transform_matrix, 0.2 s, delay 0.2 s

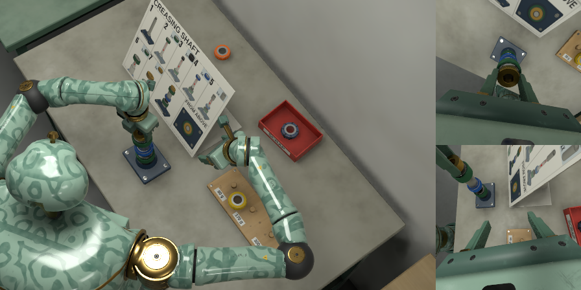R 465 -235 202, 25 53 -81, 90 -43 0, 80. L 441 -23 200, 1 0 -100, -30 -96 0, 42. Base. Camera -235 -474 1760, 41 14 -90, 35 -94 2
right matrix: 0.351 0.901 0.254 0.465 0.732 -0.433 0.526 -0.235 0.584 0.001 -0.812 0.202; gripper: 0.080
left matrix: 0.955 -0.296 0.010 0.441 -0.296 -0.955 -0.003 -0.023 0.010 0.000 -1.000 0.200; gripper: 0.042
base: 0.000 0.000 0.000

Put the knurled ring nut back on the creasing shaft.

left matrix: 0.361 -0.933 0.012 0.441 -0.933 -0.361 0.010 -0.023 -0.005 -0.015 -1.000 0.197; gripper: 0.032
